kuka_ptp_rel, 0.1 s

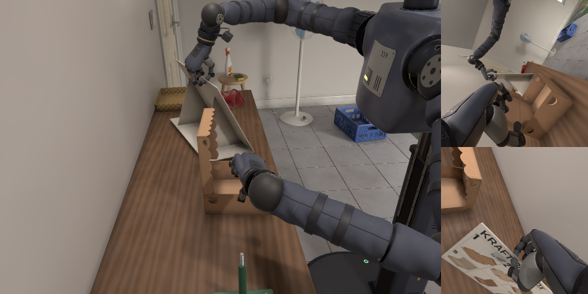R joints 100 49 -94 92 83 -79 10, 575 -270 261, -21 -33 -92, 83 44 -35, 0, tips 18 37 106, 19 51 108, 7 45 63, -10 43 56, -22 41 51. L joints 17 49 -23 107 110 -58 -90, 472 147 142, 38 -49 -78, 19 87 -45, 29, tips 16 -17 107, 16 -78 107, 6 -43 75, -10 -40 66, -21 -39 60. Torso joints 740. Base. Camera 497 826 636, 3 -87 -50, -100 -1 -5

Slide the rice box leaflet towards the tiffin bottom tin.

R: PTP_REL {A1 -0.19, A2 -0.12, A3 -0.31, A4 0.85, A5 -0.81, A6 0.07, A7 0.48}
R: GRIP(0.1)
L: PTP_REL {A1 0.00, A2 0.01, A3 -0.02, A4 0.08, A5 -0.06, A6 0.05, A7 0.07}
L: GRIP(28.6)
